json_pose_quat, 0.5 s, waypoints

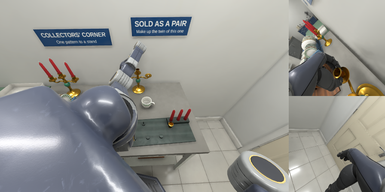R 398 -338 192, 0 0 -100, 100 0 0, 96, tips 15 -12 123, 21 106 124, 4 106 125, -13 107 122, -28 104 102. L 371 735 185, 0 0 -100, 77 -63 0, 23, tips 15 -28 124, 24 -67 125, 6 -66 125, -10 -41 64, -21 -39 58. Base. Head 55 46. Camera 80 68 663, 39 57 -72, 82 -57 0
{"right": {"position": [0.398, -0.338, 0.192], "rotation": [0.001, -0.707, -0.707, 0.001], "gripper": 0.096, "thumb": [0.015, -0.012, 0.123], "index": [0.021, 0.106, 0.124], "middle": [0.004, 0.106, 0.125], "ring": [-0.013, 0.107, 0.122], "little": [-0.028, 0.104, 0.102]}, "left": {"position": [0.371, 0.735, 0.185], "rotation": [0.001, -0.904, -0.428, 0.001], "gripper": 0.023, "thumb": [0.015, -0.028, 0.124], "index": [0.024, -0.067, 0.125], "middle": [0.006, -0.066, 0.125], "ring": [-0.010, -0.041, 0.064], "little": [-0.021, -0.039, 0.058]}, "base": [0.000, 0.000, 0.000], "head": [0.963, 0.804]}

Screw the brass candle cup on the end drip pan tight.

{"right": {"rotation": [0.001, -0.707, -0.707, 0.000]}, "left": {"rotation": [-0.001, -0.992, -0.128, 0.002], "gripper": 0.008, "thumb": [0.015, -0.036, 0.122], "index": [0.024, -0.061, 0.124], "middle": [0.006, -0.063, 0.124], "ring": [-0.010, -0.041, 0.060], "little": [-0.021, -0.039, 0.054]}}
